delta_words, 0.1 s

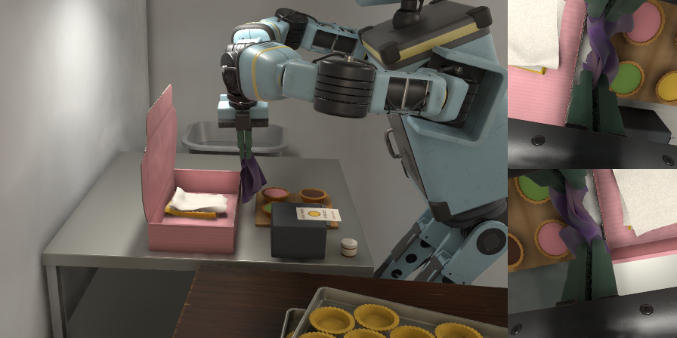R -10 430 1329, 5 97 -25, -100 6 3, 2. L -7 428 1259, 6 99 12, 100 -6 -4, 3. Base. Camera 580, 1 35 94, 100 -3 0

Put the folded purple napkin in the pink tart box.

R left 15 down 5 near 2 tipaway 0 open 3 L left 15 down 5 near 1 tipleft 1 close 3
